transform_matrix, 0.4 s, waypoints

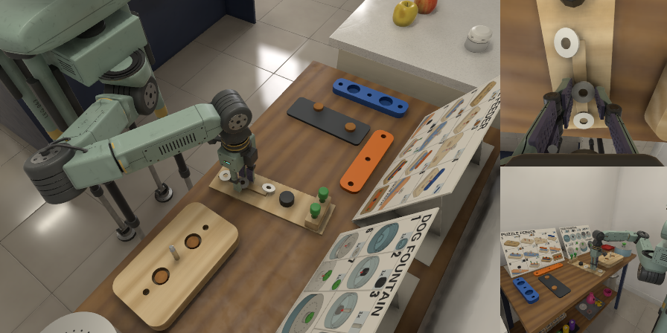R 588 -1 886, 0 0 -100, 9 -100 0, 32. Base. Camera 993 -408 1689, -41 45 -80, 80 59 -8
matrix: 0.996 0.088 -0.004 0.588 0.088 -0.996 -0.001 -0.001 -0.004 0.001 -1.000 0.886; gripper: 0.032
base: 0.000 0.000 0.000

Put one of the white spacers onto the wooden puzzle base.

matrix: 0.998 0.063 -0.001 0.590 0.063 -0.998 -0.001 -0.040 -0.001 0.001 -1.000 0.945; gripper: 0.029
